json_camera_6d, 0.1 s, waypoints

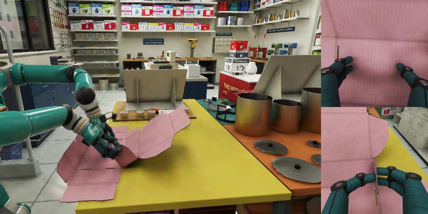R -143 160 745, 81 57 12, -1 22 -98, 0, tips 0 -5 127, 12 10 130, -12 10 130. L -219 165 889, 31 89 32, 7 32 -95, 100, tips 0 60 145, 12 -57 147, -12 -58 146. Base. Camera 1254, 0 -96 -29
{"right": {"position": [-0.143, 0.160, 0.745], "rotation": [0.582, -0.792, -0.184, -0.008, 0.221, -0.975], "gripper": 0.000, "thumb": [0.000, -0.005, 0.127], "index": [0.012, 0.010, 0.130], "middle": [-0.012, 0.010, 0.130]}, "left": {"position": [-0.219, 0.165, 0.889], "rotation": [0.947, -0.319, -0.036, 0.071, 0.318, -0.946], "gripper": 0.100, "thumb": [0.000, 0.060, 0.145], "index": [0.012, -0.057, 0.147], "middle": [-0.012, -0.058, 0.146]}, "base": [0.000, 0.000, 0.000]}

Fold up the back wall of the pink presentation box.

{"right": {"position": [-0.149, 0.166, 0.745], "rotation": [0.584, -0.791, -0.184, -0.015, 0.216, -0.976], "gripper": 0.000, "thumb": [0.000, 0.006, 0.118], "index": [0.012, 0.000, 0.123], "middle": [-0.012, -0.001, 0.123]}, "left": {"position": [-0.219, 0.180, 0.895], "rotation": [0.949, -0.312, -0.037, 0.074, 0.336, -0.939], "gripper": 0.085, "thumb": [0.000, 0.058, 0.145], "index": [0.012, -0.058, 0.147], "middle": [-0.012, -0.052, 0.148]}, "base": [0.000, 0.000, 0.000]}
